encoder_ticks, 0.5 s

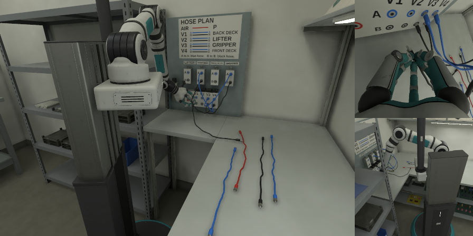R joints -80 61 94 88 -45 75, 339 573 125, 75 19 -63, 5 -97 -23, 10, tips 0 -13 147, 13 -4 146, 8 10 147, -8 10 147, -13 -4 147. Torso joints 895. Base. Camera 224 -713 530, 1 93 -37, 100 -2 -2
1136,2745,3122,3049,1534,2903,10,0,-13,147,13,-4,146,8,10,147,-8,10,147,-13,-4,147,895,0,0,2048

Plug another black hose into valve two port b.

1169,2846,2982,3029,1512,2951,0,0,-13,147,12,-4,146,-6,10,141,4,7,142,-12,-4,146,895,0,0,2048
